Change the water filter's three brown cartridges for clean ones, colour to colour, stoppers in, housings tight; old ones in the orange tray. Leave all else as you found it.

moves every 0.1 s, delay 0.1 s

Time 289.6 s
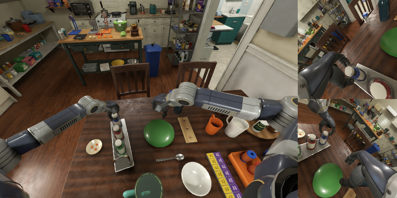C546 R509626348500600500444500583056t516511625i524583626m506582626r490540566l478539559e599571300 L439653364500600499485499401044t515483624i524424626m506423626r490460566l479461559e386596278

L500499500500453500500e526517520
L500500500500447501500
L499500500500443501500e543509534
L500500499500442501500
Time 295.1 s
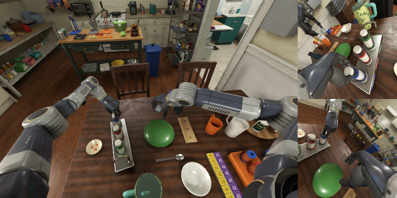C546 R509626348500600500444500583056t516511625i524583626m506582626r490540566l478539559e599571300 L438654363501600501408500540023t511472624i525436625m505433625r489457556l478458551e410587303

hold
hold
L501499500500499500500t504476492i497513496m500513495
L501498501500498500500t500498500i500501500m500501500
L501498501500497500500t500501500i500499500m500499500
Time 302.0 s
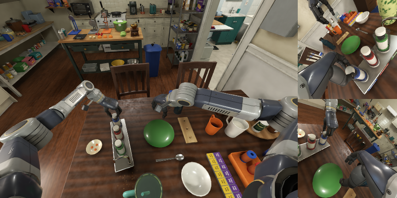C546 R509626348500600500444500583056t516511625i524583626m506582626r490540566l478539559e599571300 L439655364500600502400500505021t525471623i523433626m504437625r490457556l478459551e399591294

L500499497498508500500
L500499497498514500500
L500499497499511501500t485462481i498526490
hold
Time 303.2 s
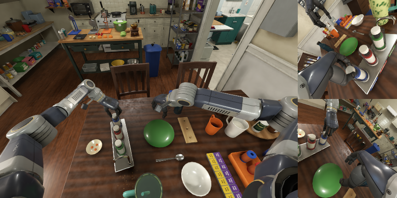C546 R509626348500600500444500583056t516511625i524583626m506582626r490540566l478539559e599571300 L439655365501600503401501513020t528470623i527433626m505437625r490457556l478459551e401591296

hold
hold
L500500499500500500500
hold
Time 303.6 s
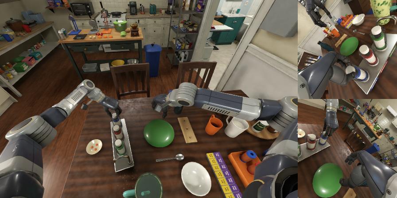C546 R509626348500600500444500583056t516511625i524583626m506582626r490540566l478539559e599571300 L439655365502600504401501512020t528470623i527433626m505437625r490457556l478459551e400591296

hold
hold
hold
L500499498497502502500t493477492i497513496m500510495
L500499496496499502500t499498500i500501500m500501500
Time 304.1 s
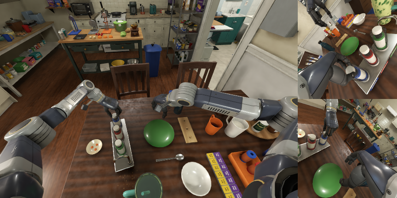C546 R509626348500600500444500583056t516511625i524583626m506582626r490540566l478539559e599571300 L439655365501600503401501511020t528470623i527433626m505437625r490457556l478459551e401591296

L500499496497493501500t500501500i500499500m500499500
L500497496499491500500t500502500i500497500m501497500
L499488495500494500500t499503500i500496500m500496500
L497477494500495500500t497506500i499494500m501493500r500501502l500501501
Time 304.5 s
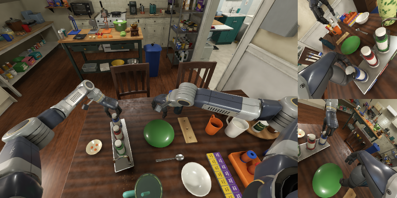C546 R509626348500600500444500583056t516511625i524583626m506582626r490540566l478539559e599571300 L439654364500600500400500502026t528473624i527431626m505434625r490457556l478459551e398591293

L491470489500485500500t492514500i498488499m501485499r500502503l500501503e473492479
L485469481500472500500t490512501i498491499m501487500r500503504l501502506e460494462
L479468475500464500500t491508501m501492500r500501506e458495451
L477468472500461500500i499499500e463492447
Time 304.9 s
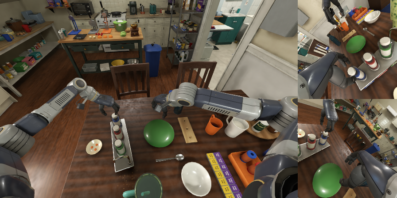C546 R509626348500600500444500583056t516511625i524583626m506582626r490540566l478539559e599571300 L434641358499600500404499472051t520486624i525420625m506420625r490460560l478461555e382588277

L477470471500460499500t497500500i499500500r500500504l500500503e469488447
L476472470500460499500l500500502e475484449
L475476468499461499500r500500502e481482452
L475480468499462499500t499500500l500500501
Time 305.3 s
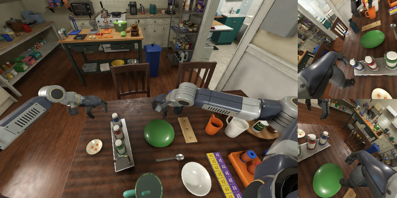C546 R509626348500600500444500583056t516511625i524583626m506582626r490540566l478539559e599571301 L422629346499600501438500422052t516487624i524420625m506419625r490460565l478461559e371582254

L479485474500469500500r500500501
L485489481500477500500
L492495489499488500500
L498498496499496500500l501500500
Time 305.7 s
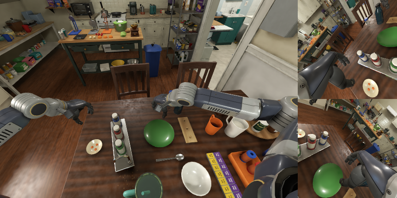C546 R509626349500600500444500583056t516511625i524583626m506582626r490540566l478539559e599571301 L414623336500600501475501403052t515487624i524420625m506419625r490460566l478461559e368578242

hold
hold
hold
hold
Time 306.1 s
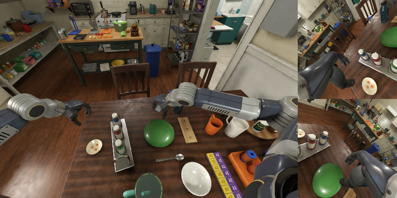C546 R509626349500600500444500583056t516511625i524583626m506582626r490540566l478539559e599571300 L414623335500600500477500403052t515487624i524420625m506419625r490460566l479461559e368578242

L502499498
hold
hold
hold
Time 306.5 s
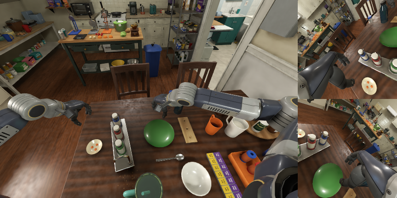C546 R509626349500600500444500583056t516511625i524583626m506582626r490540566l478539559e599571301 L414623335500600500477500403052t515487624i524420625m506419625r490460566l479461559e368578242

hold
hold
hold
hold
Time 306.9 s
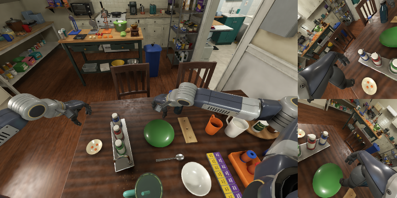C546 R509626349500600500444500583056t516511625i524583626m506582626r490540566l478539559e599571301 L414623335500600500477500403052t515487624i524420625m506419625r490460566l479461559e368578242

hold
hold
hold
hold
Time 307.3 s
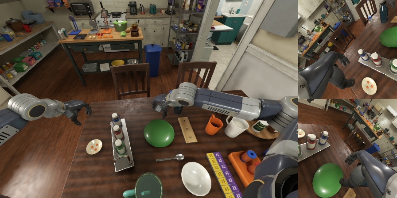C546 R509626349500600500444500583056t516511625i524583626m506582626r490540566l478539559e599571301 L414623335500600500477500403052t515487624i524420625m506419625r490460566l479461559e368578242

done
